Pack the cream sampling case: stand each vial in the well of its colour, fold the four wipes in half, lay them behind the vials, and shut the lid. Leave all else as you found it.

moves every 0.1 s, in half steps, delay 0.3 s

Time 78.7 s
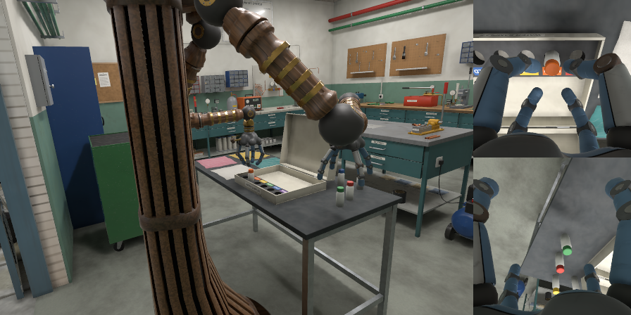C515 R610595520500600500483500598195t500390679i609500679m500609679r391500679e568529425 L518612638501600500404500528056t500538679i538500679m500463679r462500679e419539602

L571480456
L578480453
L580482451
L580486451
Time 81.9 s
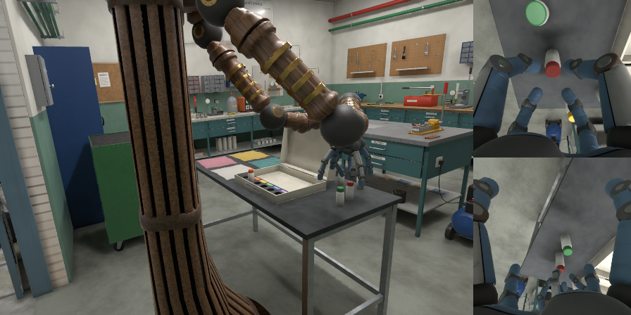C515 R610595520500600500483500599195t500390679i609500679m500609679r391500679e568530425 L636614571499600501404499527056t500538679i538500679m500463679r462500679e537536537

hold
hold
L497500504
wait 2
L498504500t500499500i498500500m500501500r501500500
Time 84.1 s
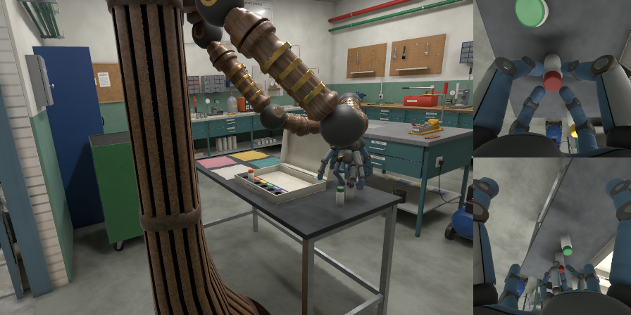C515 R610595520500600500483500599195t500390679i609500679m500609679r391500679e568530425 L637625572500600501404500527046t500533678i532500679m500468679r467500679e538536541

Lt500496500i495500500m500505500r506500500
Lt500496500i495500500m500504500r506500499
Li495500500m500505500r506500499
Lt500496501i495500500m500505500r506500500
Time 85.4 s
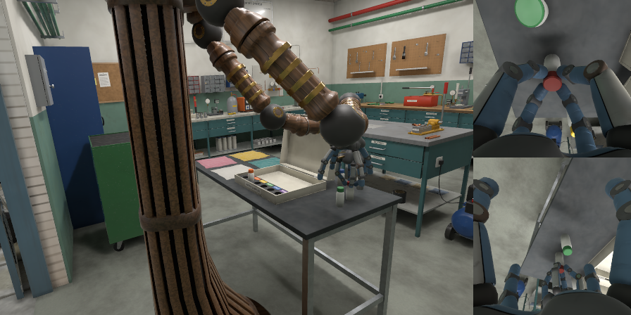C515 R610595520500600500483500599195t500390679i609500679m500609679r391500679e568530425 L637626572500600501404500527026t500524679i523500679m500478678r478500679e538536541

hold
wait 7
L498484502
L498466502
L496444499
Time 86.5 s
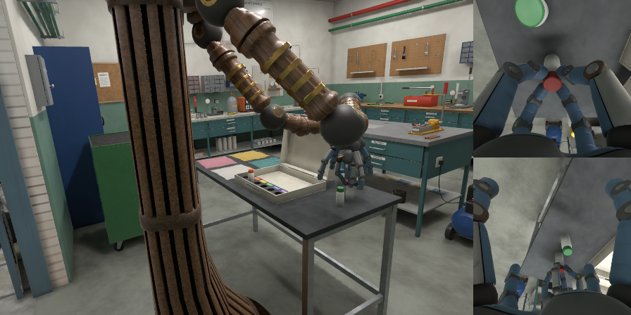C515 R610595520500600500483500599195t500390679i609500679m500609679r391500679e568530425 L637626572500600501404500527025t500523678i523500679m500478678r478499679e538536541

L494426499
L481416505
L462420512
L434446520e462522494
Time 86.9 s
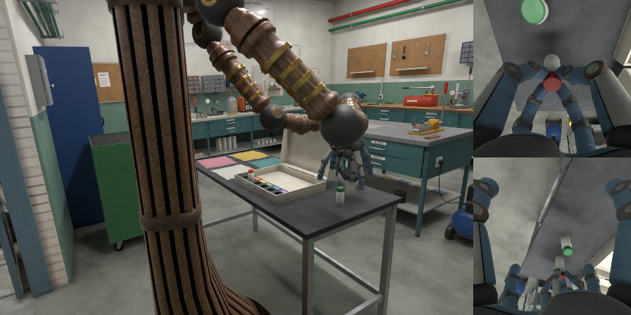C515 R610595520500600500483500599195t500390679i609500679m500609679r391500679e568530425 L637616572501600501404500527025t500523678i523500679m500478678r478499679e537536539

L415474528e445534502
L404492532e433542514
L400500534e428542524
L400502534e425540529
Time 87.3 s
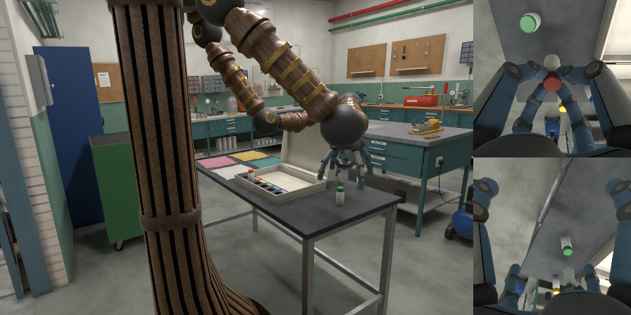C515 R610595520500600500483500599195t500390679i609500679m500609679r391500679e568530425 L627602575501600501404501527025t500523678i523500679m500478678r478499679e530540537

L402502534
L404502536
L405502540
L410504547m499517491r518502491
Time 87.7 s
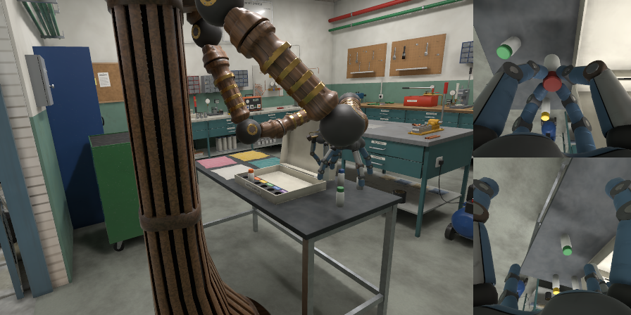C515 R610595520500600500483500598195t500390679i609500679m500609679r391500679e568530425 L606601582501600501404501528025t500523678i523500679m500478678r478499679e512550542

L416504550
L421502557
L421500565
L424500574
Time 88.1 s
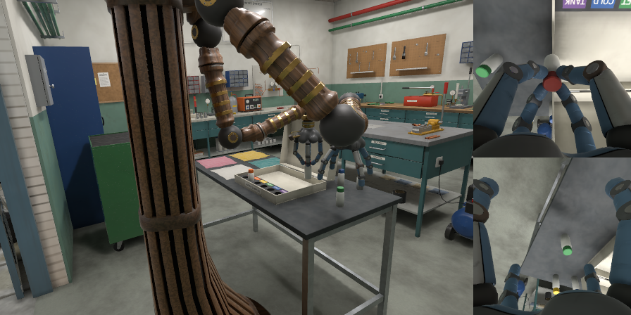C515 R610595520500600500483500598195t500390679i609500679m500609679r391500679e568530425 L585602593501600501404501528025t500523678i523500679m500479678r478500679e487559563

L430502578
L435500581
L439498582
L441498580e463490533
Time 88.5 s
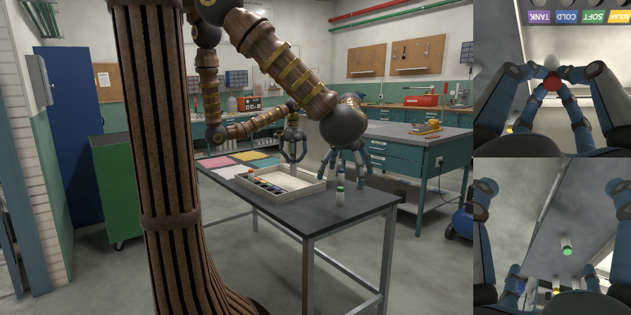C515 R610595520500600500483500598195t500390679i609500679m500609679r391500679e568530425 L571602606501600501404500528025t500523679i523500679m500479678r478500679e474559579

L441500580e465490533
L441500582e470490526
L443498582e474490522
L443496580e476490525
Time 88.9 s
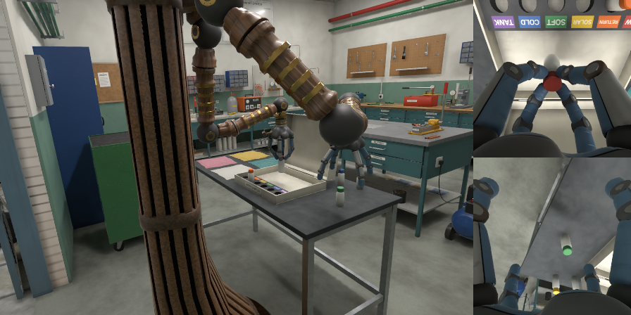C515 R610595520500600500483500599195t500390679i609500679m500609679r391500679e568529425 L558602624500600500404500528025t500523679i523500679m500479678r478500679e463557589

L442498578
L438498576
L435498571
L423500553
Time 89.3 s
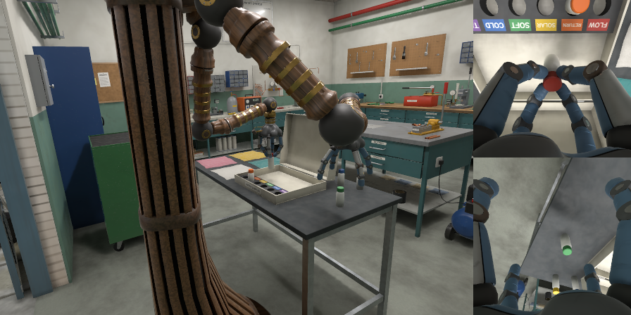C515 R610595520500600500483500598195t500390679i609500679m500609679r391500679e568529425 L546602643500600500404500528025t500523679i523500679m500479678r478500679e456555595

L410504531
L407504502e416476493
L409506476e407472484
L424518468e425476475
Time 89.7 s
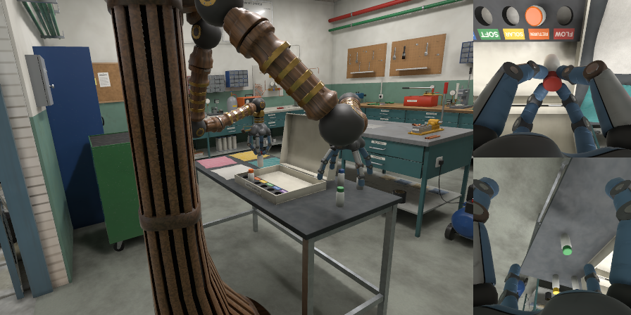C515 R610595520500600500483500598195t500390679i609500679m500609679r391500679e568530425 L531603657500600500404500528025t500523679i523500679m500479678r478500679e447552599

L443536473
L468542483
L489536492
L498522498i482501490r518500490
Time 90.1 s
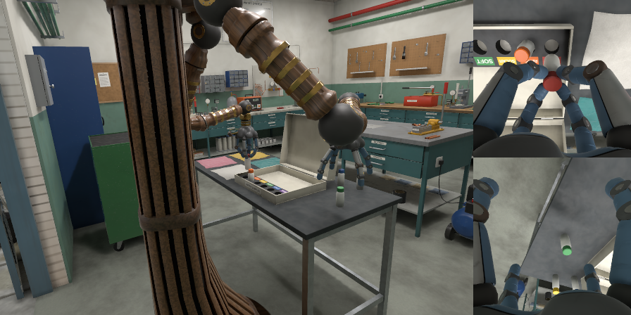C515 R610595520500600500483500599195t500390679i609500679m500609679r391500679e568529425 L513606653501600501404500528025t500523679i523500679m500479678r478500679e428546595

hold
hold
hold
hold
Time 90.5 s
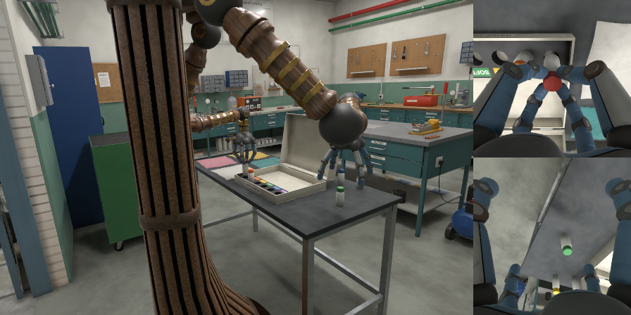C515 R610595520500600500483500598195t500390679i609500679m500609679r391500679e568529425 L510613652500600500404500528025t500523679i523500679m500479678r478500679e424545592

hold
L501498496
hold
hold
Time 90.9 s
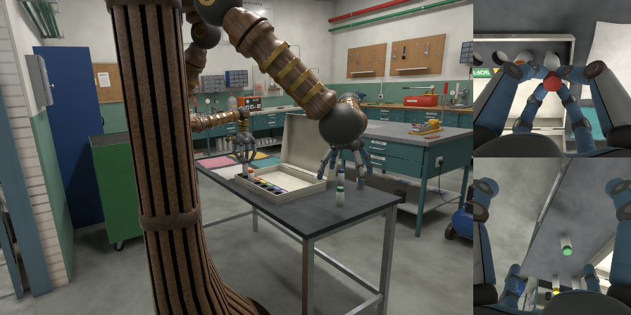C515 R610595520500600500483500599195t500390679i609500679m500609679r391500679e568529425 L510613652500600500404500528025t500523679i523500679m500479678r478500679e424545592

L499496496
L499500496
L496506497
L496508497
L498508498
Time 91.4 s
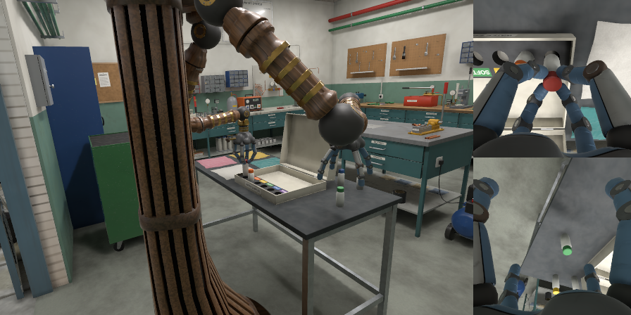C515 R610595520500600500483500598195t500390679i609500679m500609679r391500679e568529425 L510613652500600500404500528025t500523679i523500679m500479678r478500679e424545592

L498508500
L498508498
L498508498
L498508498
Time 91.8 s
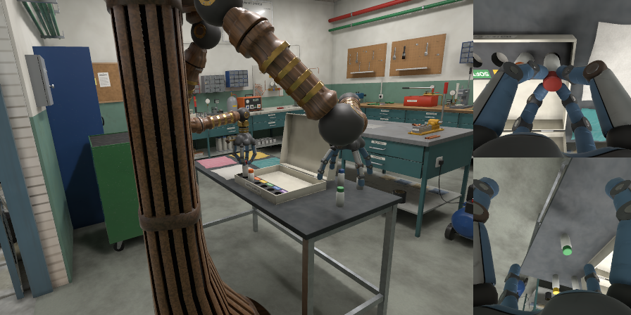C515 R610595520500600500483500599195t500390679i609500679m500609679r391500679e568529425 L510615652500600500404500528025t500523679i523500679m500479678r478500679e424545592

L498508498
L498508498
L498508498
L498508498
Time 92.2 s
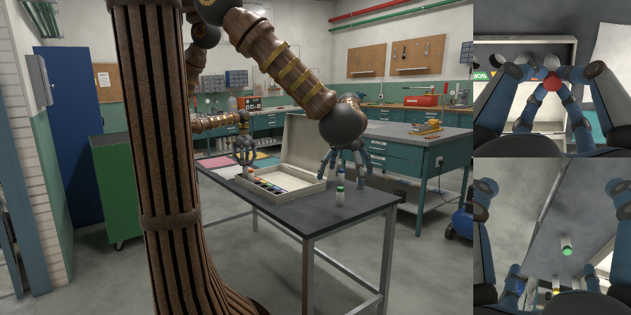C515 R610595520500600500483500599195t500390679i609500679m500609679r391500679e568529425 L510618652500600500404500528025t500523679i523500679m500479678r478500679e424545592

L498508498
L498508498
L498508498
L498508498
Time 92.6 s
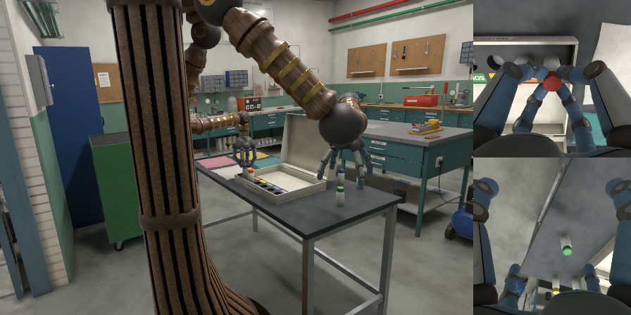C515 R610595520500600500483500598195t500390679i609500679m500609679r391500679e568529425 L510620652500600500404500528025t500523679i523500679m500479678r478500679e425545592

L498508498
L498508498
L498508498
L498506498
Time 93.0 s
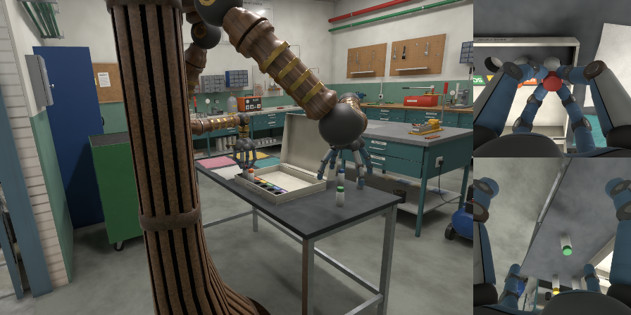C515 R610595520500600500483500598195t500390679i609500679m500609679r391500679e568529425 L510622652500600500404500528025t500523679i523500679m500479678r478500679e425545591

L498504498
hold
L498498498
hold
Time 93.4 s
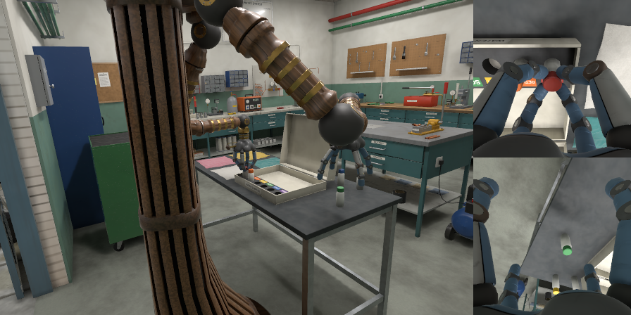C515 R610595520500600500483500598195t500390679i609500679m500609679r391500679e568529425 L510624652500600500404500528025t500523678i523500679m500479678r478500679e425546591

hold
L498498500
hold
hold
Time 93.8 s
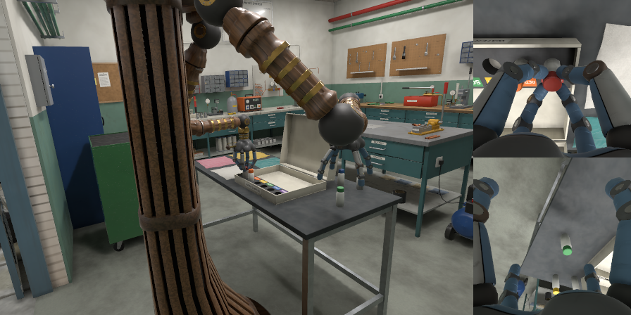C515 R610595520500600500483500598195t500390679i609500679m500609679r391500679e568529425 L510624652500600500404500528025t500523678i523500679m500479678r478500679e425546591

R500498500t500504500i496500500m500496500r504500500 Lt500493496i489501495m500510495r511501495
R499500504500502500500t500510500i490500500m500490500r510500500 Lt500499499i498500499m500502499r502500499
R500500510500504500500t500512500i488500500m500488500r512500500 Lt500501500i501500500m500499500r499500500
R502500514500506500500t500510500i489500500m500489500r511500500 Lt500501500i501500500m500498500r499500500
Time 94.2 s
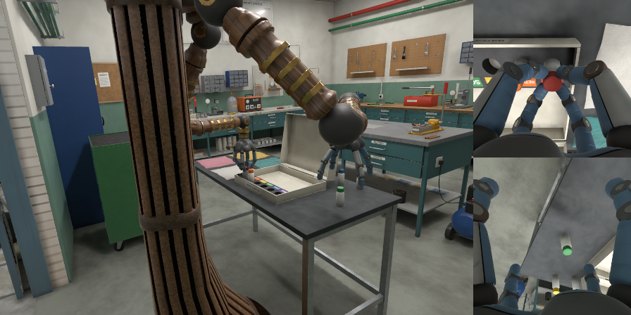C515 R610595520500600500483500599195t500390679i609500679m500609679r391500679e568529425 L510624652500600500404500528025t500523678i523500679m500479678r478500679e425546591

R502500516500508500500t500507500i489500500m500489500r511500500 Lt500502500i502500500m500498500r498500500
R502500516500508500500t500505500i489500500m500489500r511500500 Lt500502500i502500500m500498500r498500500
R504500517502508498500t500505500i489500500m500489500r511500500 L498494498t500507500i508500500m500492500r491500500
R503500519502508498500t500506500i489500500m500489500r511500500 L498488498t500512500i513500500m500487500r486500500
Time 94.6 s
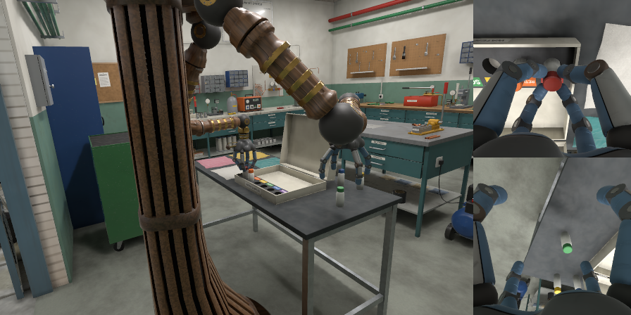C515 R610595523500600500486500599172t500404679i596500679m500596679r404500679e569529427 L510624652500600500404500528029t500525679i525500679m500477678r476500679e425546591

R504500517500508500500t500507500i489500500m500489500r511500500 L498480498t500510500i511500500r488500500
R503500519500506500500t500508500i489500500m500489500r511500500 L498476498
R503500519500506498500t500509500i489500500m500489500r511500500 L498472498
R503500519500508498500t500509500i489500500m500489500r511500500 L498468498
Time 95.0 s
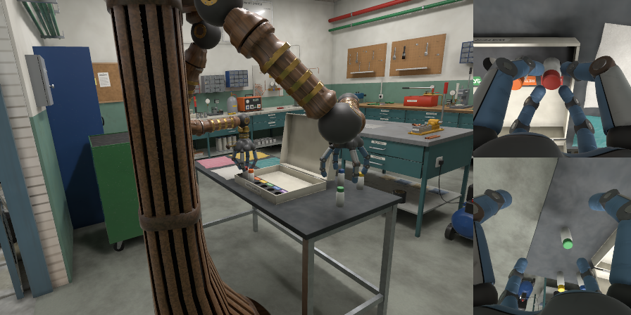C515 R612596528499600500494500600149t500412679i581500679m500581679r419500679e570529433 L510622652500600500404500527050t500536679i535500679m500466678r465500679e425545591

R504500517500508500500t500509500i488500500m500488500r512500500 L498466498
R503500519502508500500t500509500i488500500m500488500r512500500 L498466498m500499500
R504500517502508498500t500509500i488500500m500488500r512500500 L498466498
R503500519500508498500t500511500i487500500m500487500r513500500 L498468498
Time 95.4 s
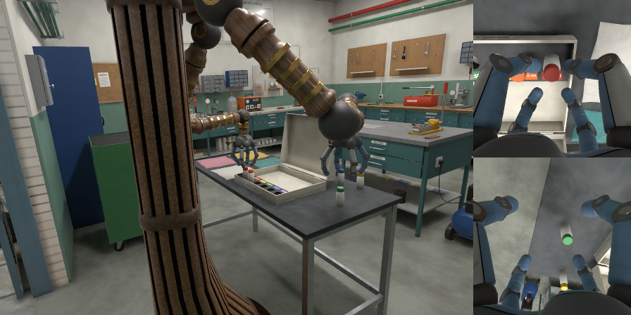C515 R613596532500600499498501600128t500422679i569500679m500569679r431500679e571529436 L510616652500600500404500527055t500537679i538500679m500463679r462500679e424545592

R503500519500508500500t500512500i487500500m500487500r513500500 L498468498
R503500519500508500500t500512500i487500500m500487500r513500500 L496468499
R503500519500508498500t500513500i487500500m500487500r513500500 L496468499
R503500519502506498500t500513500i489500500m500489500r511500500 L496468501
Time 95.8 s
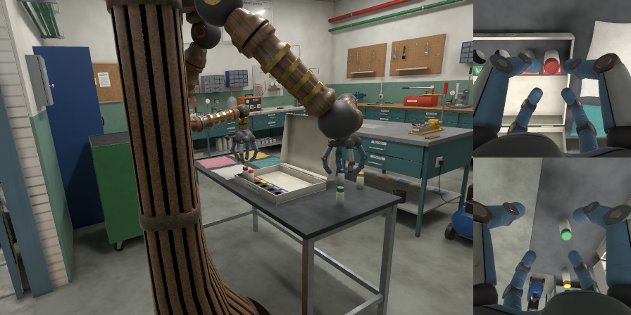C515 R614597537500600500505500600102t500434679i555500679m500555679r445500679e572528441 L510609652500600500404500528056t500537679i538500679m500462679r462500679e424545592

R504500517502508500500t500513499i494500499m500494499r506500499 L493468503
R502500516500508500500t500513499i496500499m500496499r504500499 L491468503
R502502514500508498500t500503499i494500498m500494498r506500498 L491468503
R502502514500508498500t500509496i482500493m500482493r518500493 L491468505
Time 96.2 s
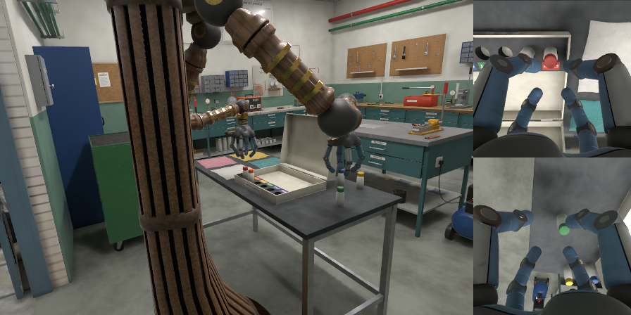C515 R615597542500600500510500599071t500450679i541500679m500541679r459500679e573528445 L509602653500600501404500527056t500537679i538500679m500462679r462500679e424545593

R502502514500508500500t500503500i500500501m500499500r500500501 L487470506e488486525
R502502514502506500500t500502501i504500502m500504502r496500502 L487472508e474472541
R502502512502506500500t500500503 L487472508e471466546
R502502510500508498500t500502500i497500499m500498500r503500499 L487472508e471464544
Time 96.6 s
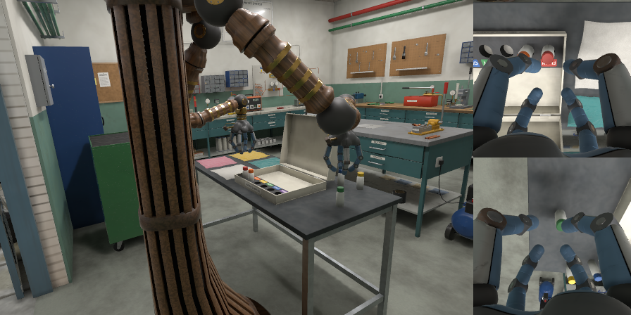C515 R616598545500600500517500599050t500460677i530500675m500530675r470500675e573527450 L508596654500600500404500528056t500537679i538500679m500462679r462500679e424544594

R502502510500508498500t500502500i501500500m500502500r499500500 L487470508e471462544
R500504510500508500500 L487470506e471460544
R500504510500508500500m500503501 L485472508e471458544
R500504510502506500500 L485472508e473458543
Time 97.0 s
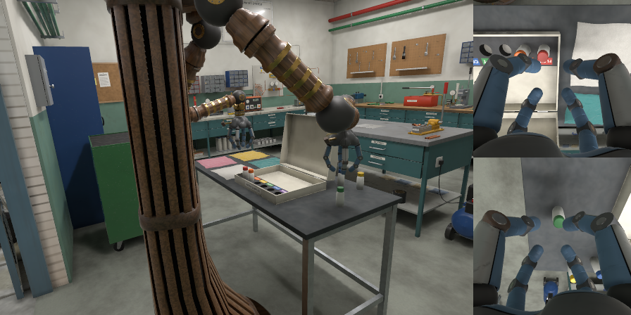C515 R617599549500600500522500598053t500462679i535500678m500535678r465500678e574526453 L505590656500600500404500527056t500537679i538500679m500462679r462500679e417537603

R502508510 L485472508e483470530
R502512510500502498500 L487470508e494484515
R502514510 L487470508e497490510
R501516508 L487472508
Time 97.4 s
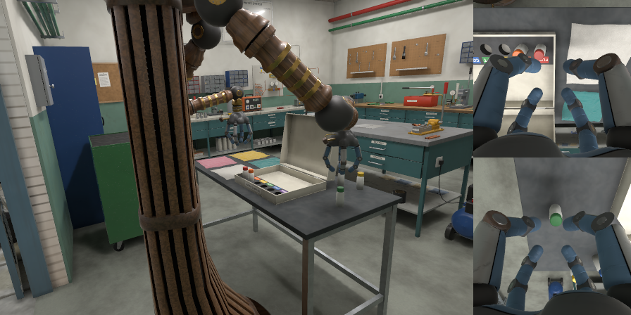C515 R617600552500600500527500596055t500462679i537500678m500538679r463500678e574526456 L502584659500600501404500528056t500537679i538500679m500462679r462500679e410528612

R499518504 L485472508
R500518502 L485472508
R498520500 L485472508
R498520498 L487472508
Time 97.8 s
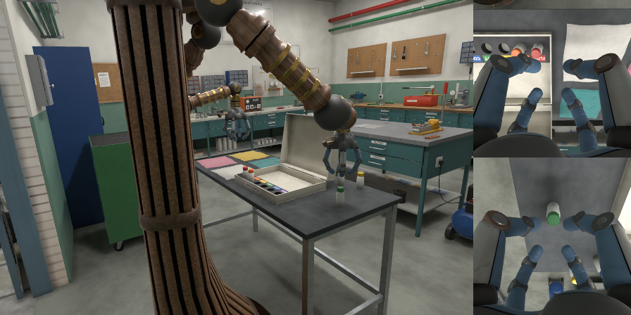C515 R618604554500600500528500596055t500462679i537500678m500538679r463500678e574526460 L500578661500600500404500528056t500537679i538500679m500462679r462500679e408525614

R498520498 L487472508
R498520498e501496506 L487472508
R498518498 L487474506
R498514498 L487476506
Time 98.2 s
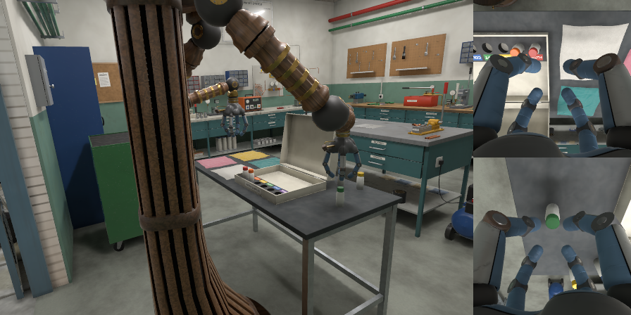C515 R618609555500600500528500596055t500462679i537500678m500538679r463500678e573526461 L497572663500600500404500528056t500537679i538500679m500462679r462500679e406522615

R498510498 L489482504
R498506498 L494488501
R498502498 L496494499
hold
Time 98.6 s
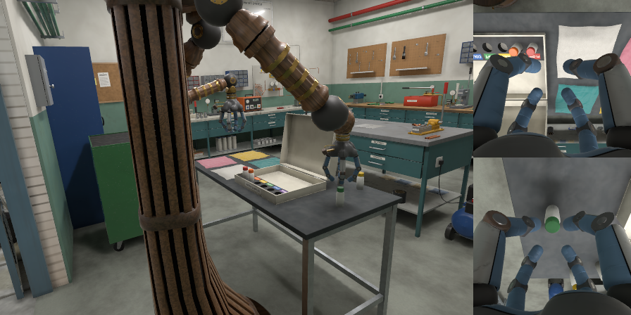C515 R618613555500600500528500596055t500462679i537500678m500538679r463500678e573526462 L494567666500600500404500528056t500537679i538500679m500462679r462500679e405520617

L498498498
hold
hold
hold
R497498495
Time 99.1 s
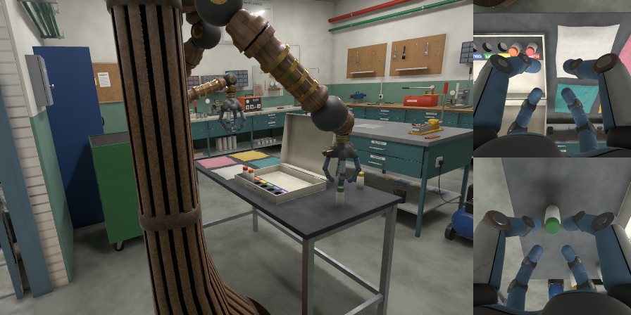C515 R618614555500600500528500596055t500462679i537500678m500538679r463500678e572526462 L494566666500600500404500528056t500537679i538500679m500462679r462500679e404519617

R497496495
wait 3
R498506498t500501500m500499500
R498514498t500506498i491500497m500489496r509500497
R498524498t500501500i499500500m500498500r501500500
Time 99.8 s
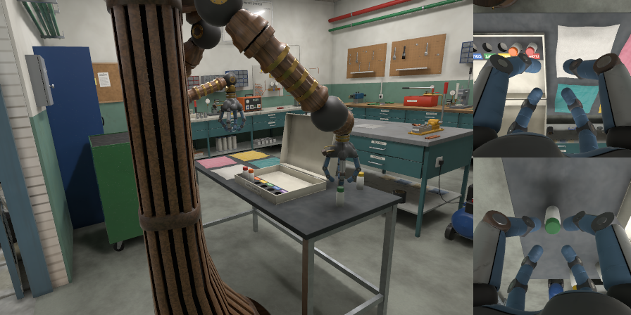C515 R618613555501600500528500596055t500462679i537500678m500538679r463500678e572527462 L494566666500600500404500528056t500537679i538500679m500462679r462500679e404519617

R498532498t500504499i494500498m500493498r506500498
R498536498t500513495i482500492m500482492r518500492
R500534498t500500501i500500501m500499500r500500501
R498524498t500507497i490500496m500490496r510500496
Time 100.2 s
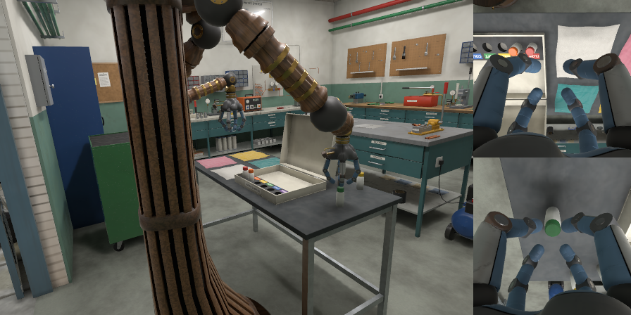C515 R618617555500600500528500596046t500466678i533500677m500532677r467500677e572527463 L494566666500600500404500528056t500537679i538500679m500462679r462500679e404519617

R498516500t500493504i511500506m500513506r489500506
R498508498t500496502m500509504
Ri509500504r491500504
hold
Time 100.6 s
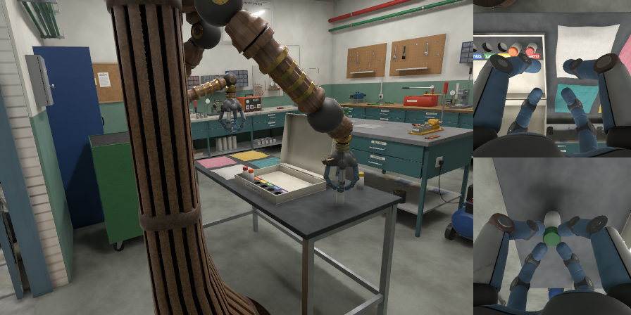C515 R618624555500600500528500596035t500470677i526500676m500525675r474500675e570528465 L494566666500600500404500528056t500537679i538500679m500462679r462500679e404519617

hold
Rt500503500i497500500m500497500r503500500
Rt500505500i495500500m500495500r505500500
Ri495500500m500495500r505500500
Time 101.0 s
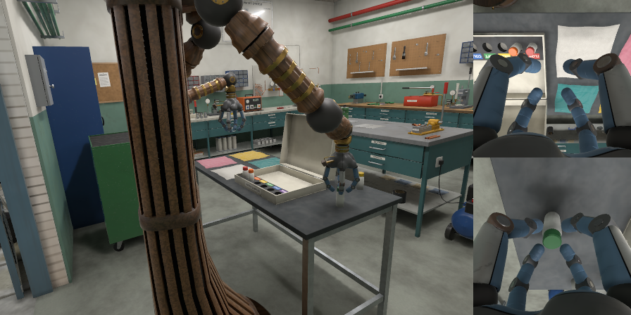C515 R618625555500600500528500596047t500467679i534500679m500534679r466500679e570528466 L494566666500600500404500528056t500537679i538500679m500462679r462500679e404519617

Rt500505500i494500500m500494500r506500500
Rt500505500i494500500m500494500r506500500
Rt500505500i494500500m500494500r506500500
Rt500505500i494500500m500494500r506500500
Rt500505500i494500500m500494500r506500500
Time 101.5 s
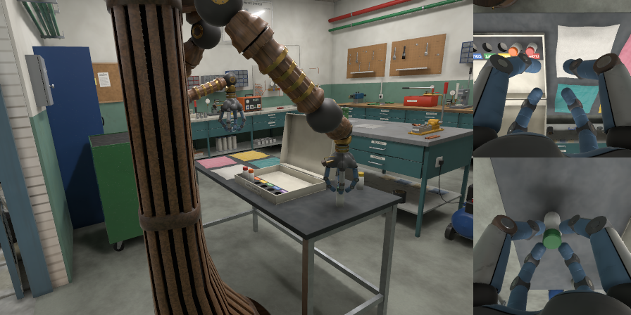C515 R618625555500600500528500596037t500472679i529500679m500529679r471500679e570528466 L494566666500600500404500528056t500537679i538500679m500462679r462500679e404519617

Rt500502499i496500498m500496498r504500498
Rt500506496i490500494m500490494r510500494
Rt500510494i483500490m500483490r517500490
Rt500512494i482500490m500482490r518500490
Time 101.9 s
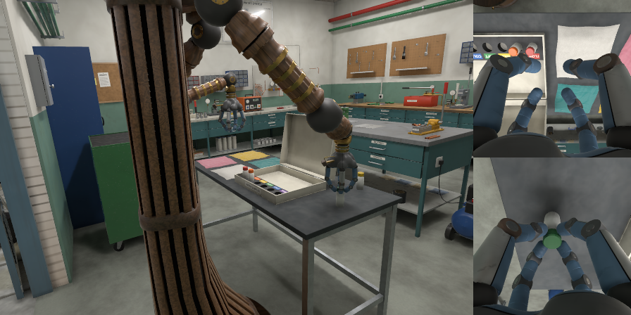C515 R618625555501600500528500596027t500477680i523500680m500523680r477500680e570528466 L494566666500600500404500528056t500537679i538500679m500462679r462500679e404519617

Rt500511494
hold
hold
hold
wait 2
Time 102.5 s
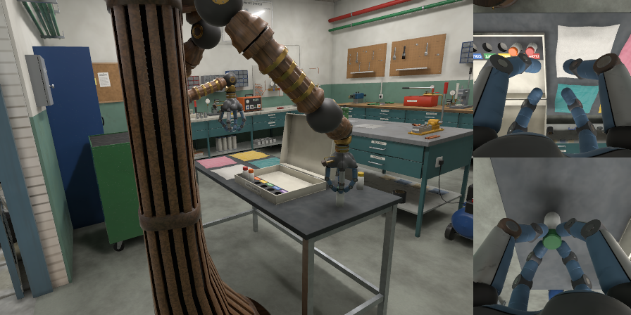C515 R618625555500600500528500596025t500478678i522500679m500522679r478500679e570528466 L494566666500600500404500528056t500537679i538500679m500462679r462500679e404519617

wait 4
R498484498
R498466498
R500448498
R496432499e518486487
R485422506e518484489
R469422516e512488498
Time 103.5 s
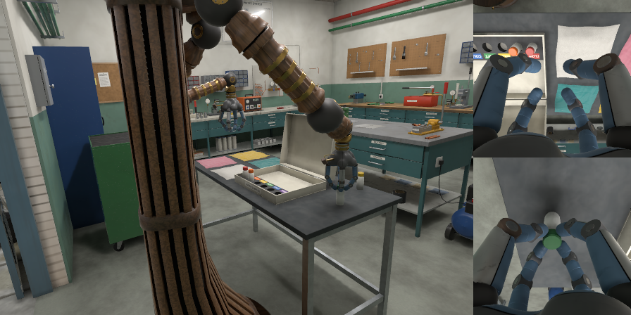C515 R618622555501600500528500596025t500478678i522500679m500522679r478500679e570528464 L494566666500600500404500528056t500537679i538500679m500462679r462500679e404519617

R445446530
R429472542
R420490549
R418498548
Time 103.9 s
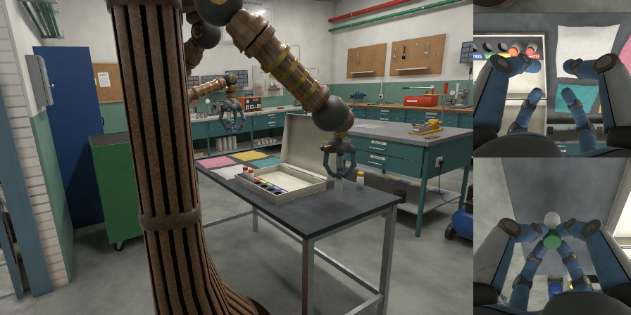C515 R615606557501600500528499596025t500478678i522500679m500522679r478500679e573526461 L494566666500600500404500528056t500537679i538500679m500462679r462500679e404519617

R418500548
R420498547
R420498547e486500540
R418498546
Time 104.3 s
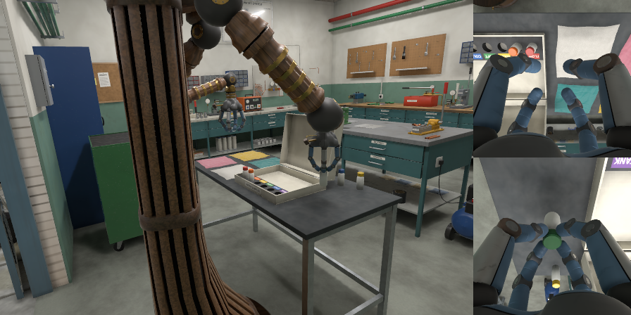C515 R597603569501600500528500596025t500478678i522500679m500522679r478500679e568529469 L494566666500600500404500528056t500537679i538500679m500462679r462500679e404519617

R418498546
R418498548502498502500
R420498549
R420498547
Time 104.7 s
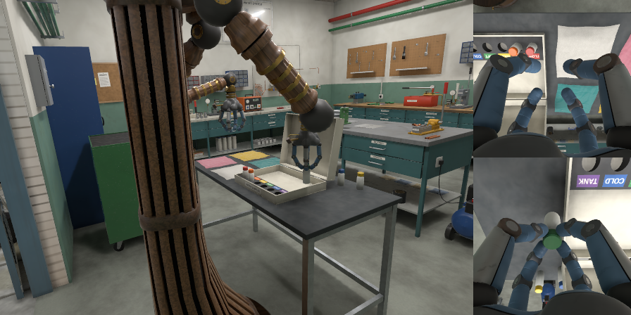C515 R582603579501600500528500596025t500478678i522500679m500522679r478500679e566529475 L494566666500600500404500528056t500537679i538500679m500462679r462500679e405519617

R420498547
R420498547e478488555
R420498547e478486555
R420498547e473488557
